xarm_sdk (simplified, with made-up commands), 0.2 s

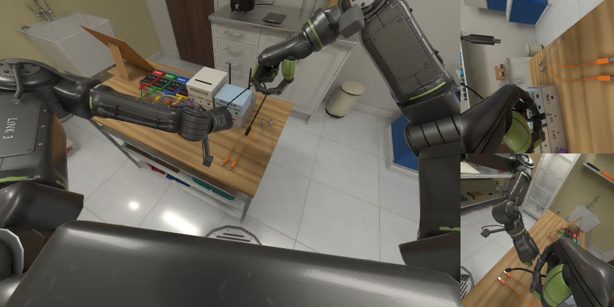R 451 -39 348, -16 11 -98, 21 98 7, 0, tips 18 38 106, 19 51 108, 7 45 62, -10 43 56, -22 42 51. L 490 111 175, 59 41 -70, -48 87 11, 0, tips 17 -36 106, 19 -55 108, 7 -45 63, -10 -43 56, -22 -42 51. Base. Head 7 57. Camera 94 9 601, 54 7 -84, 12 -99 0
right.set_servo_cartesian([451.0, -38.9, 347.9, 175.9, -10.4, 168.7])
right.set_gripper_position(0)
right.move_thumb(17.7, 38.2, 106.5)
right.move_index(19.5, 50.9, 108.2)
right.move_middle(6.6, 45.3, 62.1)
right.move_ring(-9.9, 43.1, 55.8)
right.move_little(-21.7, 42.1, 50.6)
left.set_servo_cartesian([490.2, 111.5, 175.2, 170.7, 45.0, -157.8])
left.set_gripper_position(0)
left.move_thumb(16.9, -35.9, 105.8)
left.move_index(19.2, -54.7, 107.6)
left.move_middle(6.5, -44.9, 62.8)
left.move_ring(-10.2, -43.0, 56.0)
left.move_little(-21.9, -42.0, 50.8)
base.move(0.0, 0.0, 0.0)
head.move(7.0, 56.8)

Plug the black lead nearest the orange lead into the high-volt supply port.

right.set_servo_cartesian([454.2, -57.9, 305.8, 173.6, -10.7, 171.2])
right.set_gripper_position(4)
right.move_thumb(18.6, 49.2, 100.4)
right.move_index(21.2, 40.8, 101.0)
right.move_middle(6.6, 45.7, 61.6)
right.move_ring(-10.1, 43.3, 55.9)
right.move_little(-21.5, 42.5, 50.7)
left.set_servo_cartesian([489.2, 118.3, 187.0, 175.2, 37.1, -154.8])
left.move_thumb(20.2, -56.1, 92.8)
left.move_index(22.6, -36.0, 93.9)
left.move_middle(6.6, -45.0, 62.7)
left.move_ring(-10.4, -42.9, 56.1)
left.move_little(-21.5, -42.0, 50.7)
